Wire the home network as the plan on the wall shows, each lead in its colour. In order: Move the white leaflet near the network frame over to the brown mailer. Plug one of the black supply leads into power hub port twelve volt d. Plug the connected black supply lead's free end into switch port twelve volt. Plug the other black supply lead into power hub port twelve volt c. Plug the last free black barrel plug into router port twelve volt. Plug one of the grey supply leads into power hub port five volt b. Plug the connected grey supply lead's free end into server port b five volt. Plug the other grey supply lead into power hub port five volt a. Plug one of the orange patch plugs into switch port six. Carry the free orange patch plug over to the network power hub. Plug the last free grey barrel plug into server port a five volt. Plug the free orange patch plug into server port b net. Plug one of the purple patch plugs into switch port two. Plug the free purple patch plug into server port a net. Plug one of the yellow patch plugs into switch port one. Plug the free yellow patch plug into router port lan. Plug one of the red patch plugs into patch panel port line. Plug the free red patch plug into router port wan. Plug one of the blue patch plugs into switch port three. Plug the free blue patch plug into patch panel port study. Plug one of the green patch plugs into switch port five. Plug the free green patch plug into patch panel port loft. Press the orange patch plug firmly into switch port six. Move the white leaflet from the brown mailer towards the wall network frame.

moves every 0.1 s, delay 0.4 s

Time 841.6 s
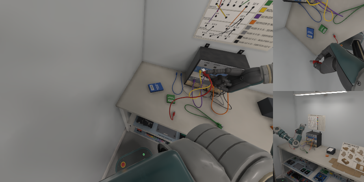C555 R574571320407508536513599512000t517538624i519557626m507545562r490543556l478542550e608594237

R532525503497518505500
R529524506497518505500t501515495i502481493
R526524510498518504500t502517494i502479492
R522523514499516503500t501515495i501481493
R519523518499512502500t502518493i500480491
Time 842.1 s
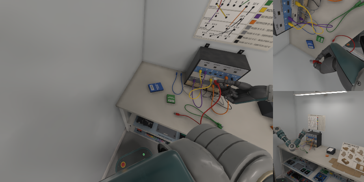C555 R593584319421502561507600506000t518538624i518557626m507545563r490543556l478542551e600600224

R516522522499510501500t503522491i500477489
R513522525499509500500t504525489i500474487
R510521526499510500500t507528487i498472485
R509520525499510501500t509531485i505469484
R508517520499508501500t508534482i507467482
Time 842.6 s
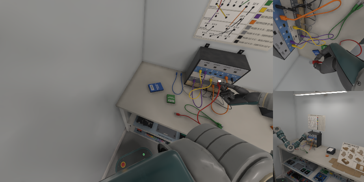C555 R607596327439499580501600502000t516538625i524555626m507545563r490543556l478542551e595605222

R506513515499506500500t505534483
R503507508499504500500t501530486i506470485
Rt497521492i504477490m500500499l500500499
Rt495514495i503483493
hold
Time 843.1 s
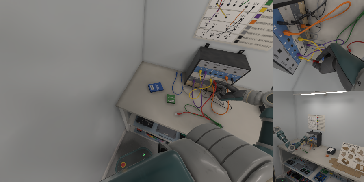C555 R613607339452500588500600501000t522539624i516556626m507545563r490543556l478542551e595608228

hold
Rl501500501
R499499501
hold
hold
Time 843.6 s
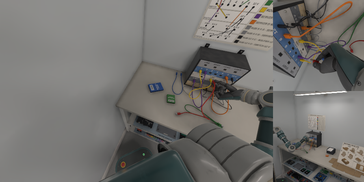C555 R613608340454500589500600500000t519538625i516557626m507545562r490543556l478542550e595608229

hold
R499500501
R500504504500500498500
R501508508499500497500
R501512511498501496500
